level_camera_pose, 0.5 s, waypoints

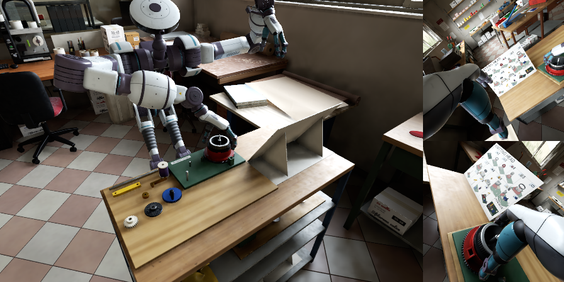R 34 647 946, 2 100 -1, 96 -2 -28, 119, tips 21 -13 152, 30 127 154, 5 131 154. L 306 322 1308, 0 100 0, -49 0 87, 119, tips 21 14 152, 30 -130 154, 6 -130 154. Base. Camera 746, 0 56 83, 100 0 0
R509662487502600499596498472119t500500500i500500500m500500500 L577581577500600500451500587119t500500500i500500500m500500500 B500500500

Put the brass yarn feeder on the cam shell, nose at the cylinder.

R508651487502600499596498472119t500500499i500503499 L576581577
